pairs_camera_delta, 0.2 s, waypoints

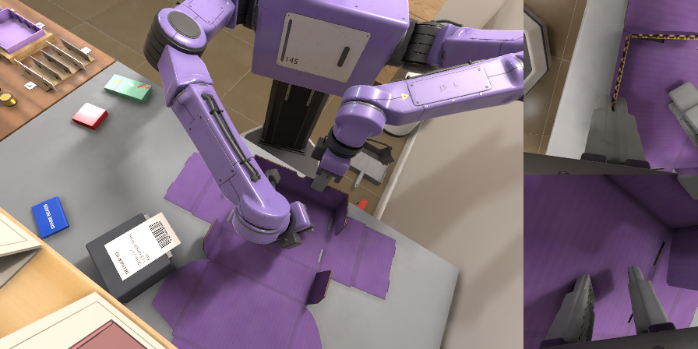R 83 123 618, 40 30 87, 87 -42 -26, 36. L 131 20 632, -20 61 77, -36 69 -63, 2. Base. Camera 618, 12 -46 -88

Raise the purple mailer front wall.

R: position x=-1 y=-6 z=-10 rotation rx=+0.4 ry=-0.1 rz=+0.1 grip=+1 | L: position x=+0 y=+1 z=+0 rotation rx=+0.1 ry=-0.2 rz=-0.2 grip=-2 | base forward=+0 left=+0 turn_left=+0.0
